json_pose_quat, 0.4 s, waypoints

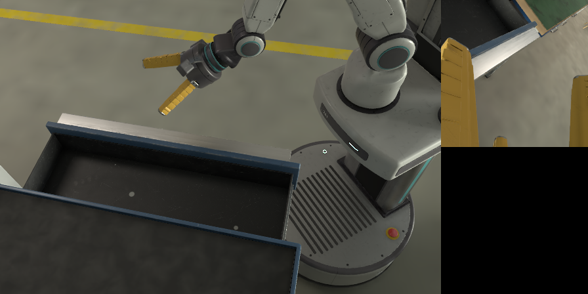R 523 -198 1017, 77 -33 -54, 19 -69 70, 101. Camera 674 456 1761, -22 -50 -84, -88 48 -6
{"arm": {"position": [0.523, -0.198, 1.017], "rotation": [0.305, 0.842, 0.248, 0.369], "gripper": 0.101}}

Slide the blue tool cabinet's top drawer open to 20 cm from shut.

{"done": true}
